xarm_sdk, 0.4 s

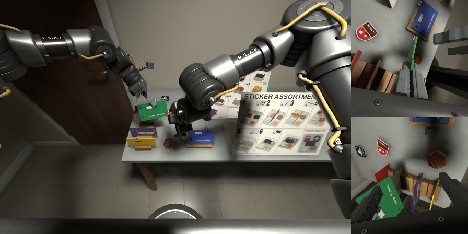R 472 6 171, 43 26 -87, -85 -22 -48, 99. L 555 99 205, -16 -51 -84, -93 -20 30, 2. Base. Head 0 50. Camera 127 1 617, 64 0 -77, 0 -100 0
right.set_servo_cartesian([472.0, 5.6, 170.5, -150.9, 7.5, -71.5])
right.set_gripper_position(768)
left.set_servo_cartesian([555.4, 98.9, 204.6, 160.5, -26.6, -68.7])
left.set_gripper_position(18)
base.move(0.0, 0.0, 0.0)
head.move(0.1, 50.0)

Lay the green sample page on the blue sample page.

right.set_servo_cartesian([470.3, 46.9, 215.1, -138.3, 5.8, -65.0])
left.set_servo_cartesian([554.2, 38.1, 211.1, 141.7, -19.1, -50.8])
left.set_gripper_position(0)
